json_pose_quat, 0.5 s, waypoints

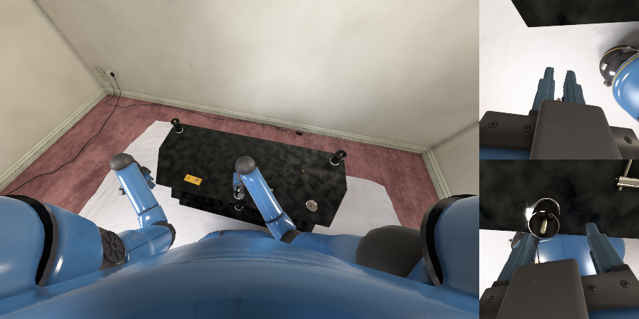R 400 -20 557, 0 1 -100, 1 -100 -1, 72. L 410 450 563, 0 0 -100, -47 -88 0, 16. Base. Head 0 58. Camera 99 0 1318, 52 0 -85, 0 -100 0
{"right": {"position": [0.400, -0.020, 0.557], "rotation": [0.003, -1.000, -0.005, -0.002], "gripper": 0.072}, "left": {"position": [0.410, 0.450, 0.563], "rotation": [0.002, 0.971, -0.240, 0.000], "gripper": 0.016}, "base": [0.000, 0.000, 0.000], "head": [-0.001, 1.021]}

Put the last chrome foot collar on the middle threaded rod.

{"right": {"position": [0.380, -0.139, 0.538], "rotation": [0.002, -1.000, -0.005, -0.001], "gripper": 0.079}, "head": [0.001, 1.021]}
